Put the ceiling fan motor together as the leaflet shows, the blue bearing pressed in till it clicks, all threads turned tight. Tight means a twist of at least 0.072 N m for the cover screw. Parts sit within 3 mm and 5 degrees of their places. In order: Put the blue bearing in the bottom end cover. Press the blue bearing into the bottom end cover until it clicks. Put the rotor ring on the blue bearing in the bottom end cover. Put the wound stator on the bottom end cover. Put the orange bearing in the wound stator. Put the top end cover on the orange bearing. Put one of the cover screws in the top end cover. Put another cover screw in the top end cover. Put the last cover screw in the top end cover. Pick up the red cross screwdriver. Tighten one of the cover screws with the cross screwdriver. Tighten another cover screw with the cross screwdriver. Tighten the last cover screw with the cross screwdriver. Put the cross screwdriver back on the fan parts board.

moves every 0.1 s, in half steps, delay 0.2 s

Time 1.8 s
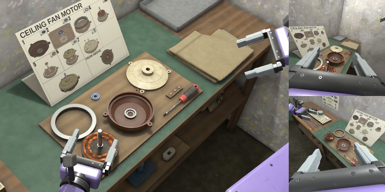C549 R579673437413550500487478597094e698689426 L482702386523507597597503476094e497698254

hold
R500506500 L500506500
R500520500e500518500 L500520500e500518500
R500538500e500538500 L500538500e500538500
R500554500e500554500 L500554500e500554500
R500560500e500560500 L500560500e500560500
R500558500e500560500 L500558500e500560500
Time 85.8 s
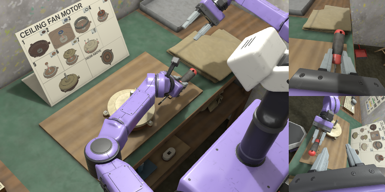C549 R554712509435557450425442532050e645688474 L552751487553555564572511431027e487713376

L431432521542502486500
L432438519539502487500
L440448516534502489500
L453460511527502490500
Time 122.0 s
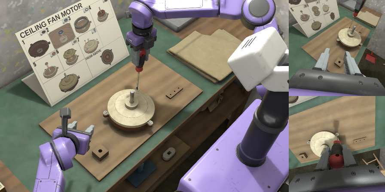C549 R511725483502600497579500562033e591655469 L470726411519556581598500478042e465700283

hold
R502506501
hold
hold
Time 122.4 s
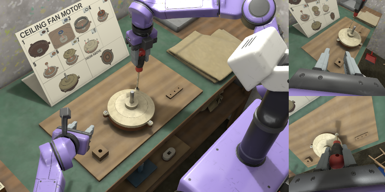C549 R511725483501600497585500553033e591655469 L470727411519556581598500478042e465700283

R502506501498490499500
R502506501498478499500
R502506501498478499500
hold
hold
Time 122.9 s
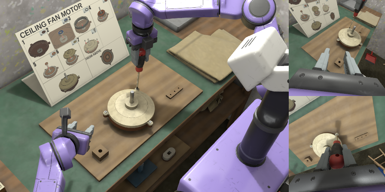C549 R511725483501600497582501557033e592655469 L470727411519556581598500478042e465700283

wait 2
R500496500
R501486498498492499500
R494474493499456497500
R488466483501414498500
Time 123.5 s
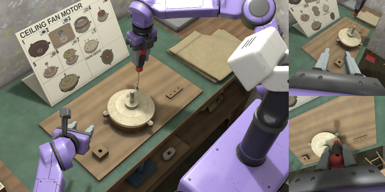C549 R511725483501600497579501561033e592655469 L470727411519556581598500478042e465700283

R479462475502380501500
R471464467502364501500
R461464460500360500500
R452466452501358498500
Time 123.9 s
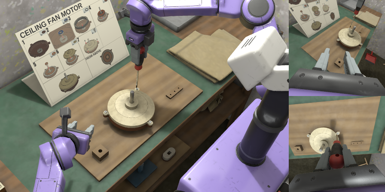C549 R510721481503600498552500586033e590654468 L470727411519556581598500478042e465700283

R445472442501360498500
R440482435500358500500
R437492431500360500500
R436500433500358500500
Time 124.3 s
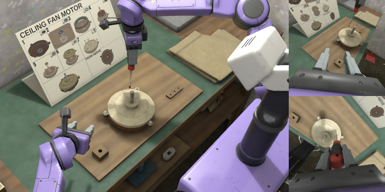C549 R503715474504600501476500597033e584653464 L470727411519556581598500478042e465700283

R437508436500358500500
R441518438500358500500e451512473
R448524445500360500500
R457526454500360500500
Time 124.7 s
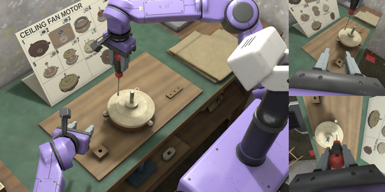C549 R493714464502600504414500551033e575654460 L470727411519556581598500478042e465700283

R468528465500360500500
R478528477500366500500
R487522485500402500500
R494512493500444500500
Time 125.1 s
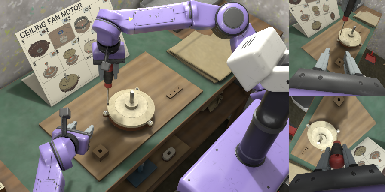C549 R485718455499600505403500475033e569656457 L470727411519556581598500478042e465700283

hold
hold
hold
hold
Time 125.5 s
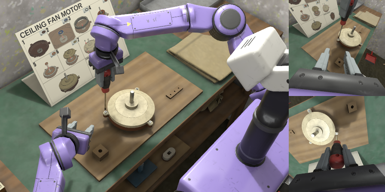C549 R483721454497600504422500437033e568658458 L470727411519556581598500478042e465700283

R502506501
R502514501498500499500
R502520501
R502518501498508499500
R502512501500546500500
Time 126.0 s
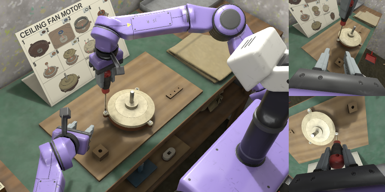C549 R483723454498600503423500436033e568659458 L470727411519556581598500478042e465700283

R502506501500592500500
R503506499500626500500
R502506501498642499500
R500506500498648499500e489494486
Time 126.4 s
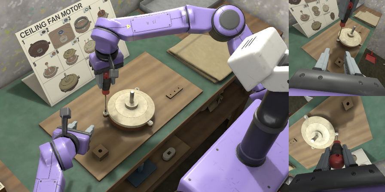C549 R483724454498600504412500453033e568659459 L470726411519556581598500478042e465700283

R502506501498650499500
R501504498500650500500
R501504498500650500500
R501504498501650498500
